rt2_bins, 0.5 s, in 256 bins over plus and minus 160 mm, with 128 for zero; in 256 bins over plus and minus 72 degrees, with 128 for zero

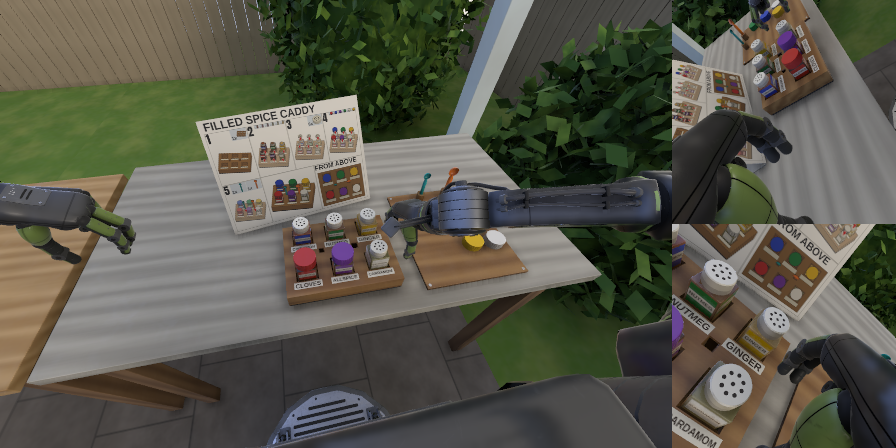R 415 -223 99, -1 0 -100, 100 7 -1, 69, tips 15 5 124, 24 89 125, 6 89 125, -10 41 66, -21 39 59. L 412 333 211, -1 0 -100, -17 99 0, 61, tips 15 -9 125, 24 -85 126, 6 -85 125, -10 -40 66, -21 -39 60. Base. Head -11 50. Camera 98 -14 571, 63 -12 -77, -19 -98 0

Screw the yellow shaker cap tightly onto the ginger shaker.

0 130 40 115 129 128 156 70 128 128 128 128 128 128 128 128 128 128 128 128 128 128 128 128 128 128 128 128 128 93 128 128 128 128 128 128 128 128 128 128 128 128 128 128 128 128 128 128 128 128
